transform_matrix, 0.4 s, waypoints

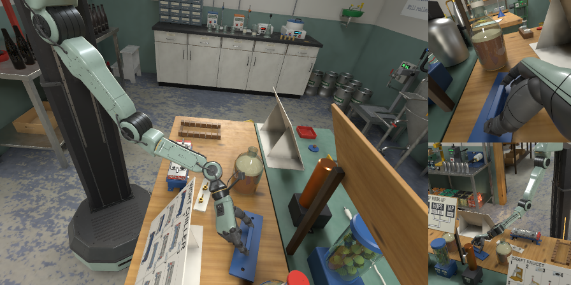R 773 372 38, 57 48 -67, 65 -76 1, 56, tips 18 4 149, 20 106 150, 8 52 85, -13 49 75. Base. Camera 1025 3 757, -65 46 -61, 52 85 9
matrix: 0.503 0.652 0.567 0.773 0.442 -0.758 0.480 0.372 0.743 0.009 -0.670 0.038; gripper: 0.056; thumb: 0.018 0.004 0.149; index: 0.020 0.106 0.150; middle: 0.008 0.052 0.085; ring: -0.013 0.049 0.075
base: 0.000 0.000 0.000

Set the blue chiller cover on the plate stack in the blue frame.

matrix: 0.515 0.652 0.557 0.762 0.418 -0.758 0.501 0.373 0.749 -0.026 -0.662 0.089; gripper: 0.041; thumb: 0.022 0.040 0.146; index: 0.023 0.071 0.146; middle: 0.008 0.052 0.078; ring: -0.013 0.050 0.070
